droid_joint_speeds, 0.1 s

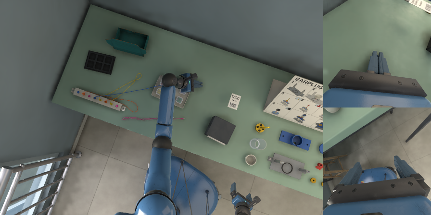R joints -9 -41 139 0 -69 -169, 297 -183 766, 49 7 -87, -2 -99 -10, 94. L joints 28 28 71 48 -90 103, 642 332 819, 46 -60 -66, -80 -61 0, 6. Torso joints 587. Base. Camera 303 349 2245, 8 6 -99, 57 -82 0

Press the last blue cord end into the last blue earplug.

[0.00, 0.00, 0.00, 0.00, 0.00, 0.00, 0.00, 0.00, 0.00, 0.00, 0.00, 0.00, 0.00, 1.00, 0.000, 0.000, 0.000, 0.00]
